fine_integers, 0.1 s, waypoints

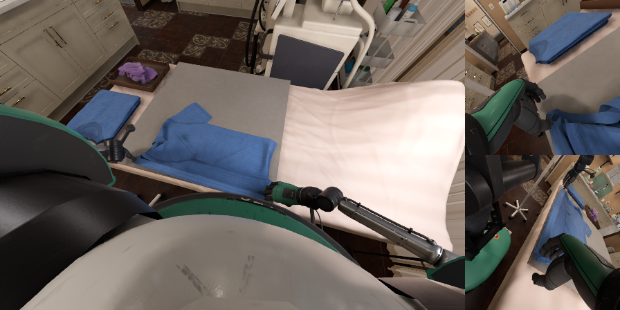R 235 -118 822, 10 0 -100, 4 100 0, 44, tips 15 17 124, 21 76 125, 4 76 126, -13 77 122, -28 79 109. L 253 567 822, 14 0 -99, -8 -100 -1, 44, tips 15 -18 124, 22 -76 125, 4 -77 125, -13 -77 121, -27 -79 109. Base. Head 15 62. Camera 64 17 1462, 45 12 -89, 26 -97 0
23537,-11812,82169,615,30424,26,4421,1492,1715,12426,2068,7647,12520,364,7626,12559,-1270,7675,12174,-2776,7883,10944,25330,56744,82185,-31267,1195,-2153,4364,1484,-1777,12417,2151,-7623,12528,399,-7658,12518,-1301,-7654,12148,-2731,-7921,10912,0,0,0,2626,10832

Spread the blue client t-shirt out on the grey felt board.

23471,-11836,82126,615,30426,26,4602,1493,1618,12425,2117,7748,12528,364,7726,12559,-1264,7598,12176,-2767,7925,10940,25332,56754,82183,-31218,1176,-2199,4612,1455,-1610,12424,2051,-7723,12528,401,-7665,12514,-1201,-7854,12148,-2731,-8021,10912,62,-11,2,2578,10681
